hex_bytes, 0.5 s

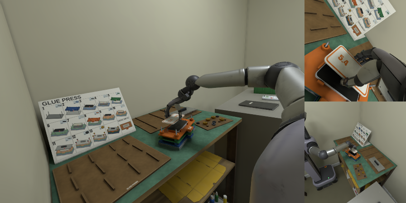R 83 256 658, -6 100 -7, -82 -1 58, 61, tips 13 3 105, 17 77 106, 3 77 105, -11 77 102. Base. Camera 366, -2 24 97, 100 10 0

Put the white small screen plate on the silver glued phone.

7B97C48877FF7F77F06C8800800800800800800800800800800800800800800800
